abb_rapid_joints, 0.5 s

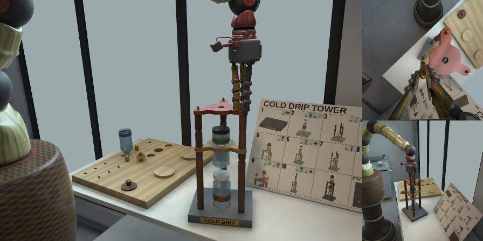R joints 36 25 20 69 0 65 -12, 583 -406 1184, 0 -1 -100, 42 91 0, 17. Torso joints 342. Base. Camera -122 -916 1403, 64 71 -29, 73 -68 -4
MoveAbsJ [36.4,25.4,20.4,69.0,0.0,64.5,-11.8], vmax, fine, tool0;
g_MoveTo 17.3;
Set_torso [341.6];
Set_base [0.0,0.0,0.0];

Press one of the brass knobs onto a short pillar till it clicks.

MoveAbsJ [36.4,25.4,20.4,69.1,0.0,64.5,-11.8], vmax, fine, tool0;
g_MoveTo 34.4;
Set_base [0.2,0.0,0.0];
